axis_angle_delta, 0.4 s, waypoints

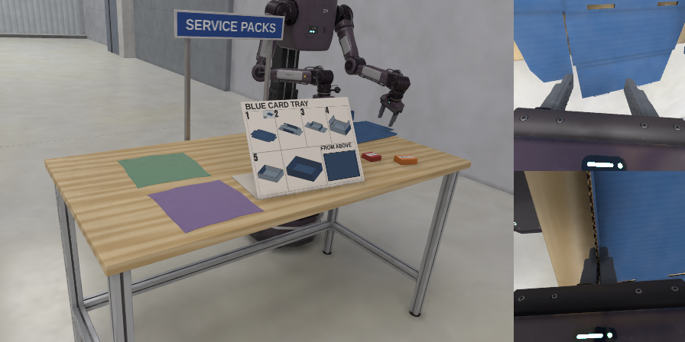R 369 -118 41, 9 0 -100, 100 4 9, 2. L 531 163 56, -31 13 -94, -94 6 32, 70. Base. Camera 1780 -1538 533, -75 55 -37, 57 82 7

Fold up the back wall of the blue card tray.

right position: -1.5 1.8 0.0; rotation: 0.00 -0.02 -1.00 1.1; gripper: 0.0
left position: 0.0 0.0 0.0
base: 0.0 0.0 0.0
